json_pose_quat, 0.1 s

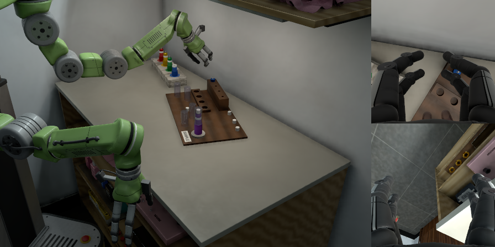R 581 -235 841, 0 0 -100, 0 100 0, 126, tips 18 -74 147, 18 74 147, -18 74 147, -18 -74 147. L 546 664 943, 31 51 -80, 86 -52 0, 31, tips 18 23 146, 18 -23 147, -18 -23 147, -18 23 147. Base. Camera 920 -890 1556, -25 83 -51, 96 28 -1
{"right": {"position": [0.581, -0.235, 0.841], "rotation": [0.001, 0.000, -1.000, 0.001], "gripper": 0.126, "thumb": [0.018, -0.074, 0.147], "index": [0.018, 0.074, 0.147], "middle": [-0.018, 0.074, 0.147], "ring": [-0.018, -0.074, 0.147]}, "left": {"position": [0.546, 0.664, 0.943], "rotation": [0.157, -0.826, -0.467, -0.274], "gripper": 0.031, "thumb": [0.018, 0.023, 0.146], "index": [0.018, -0.023, 0.147], "middle": [-0.018, -0.023, 0.147], "ring": [-0.018, 0.023, 0.147]}, "base": [0.000, 0.000, 0.000]}

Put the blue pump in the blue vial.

{"right": {"position": [0.581, -0.235, 0.840], "rotation": [0.001, 0.000, -1.000, 0.000]}, "left": {"position": [0.589, 0.643, 0.927], "rotation": [0.153, -0.828, -0.461, -0.278], "index": [0.018, -0.024, 0.147], "ring": [-0.018, 0.024, 0.147]}}
